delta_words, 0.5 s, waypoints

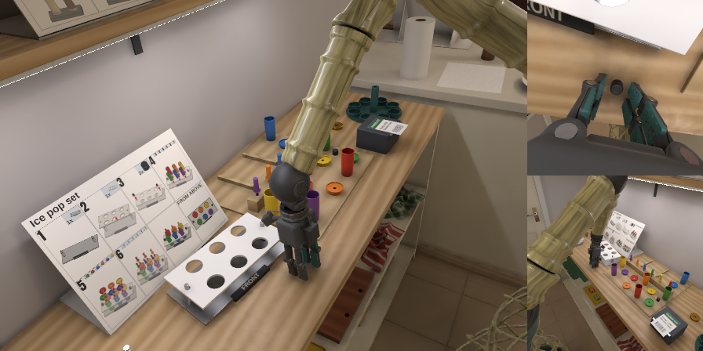R 35 733 663, 10 99 -9, 66 0 75, 38. Base. Camera 1616, -5 58 82, 100 8 0

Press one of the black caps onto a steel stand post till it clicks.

R left 7 up 1 away 6 tipaway 5 tipleft 6 B500500500
